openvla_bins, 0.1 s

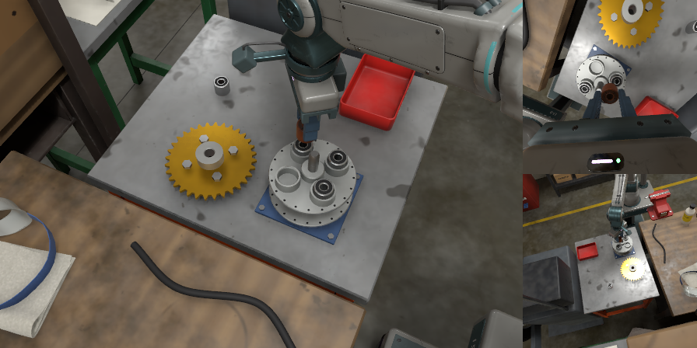R 69 -77 707, 4 53 85, -18 -83 52, 31. Camera 702, -4 -52 -85

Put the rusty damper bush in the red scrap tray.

139 118 139 128 128 128 48
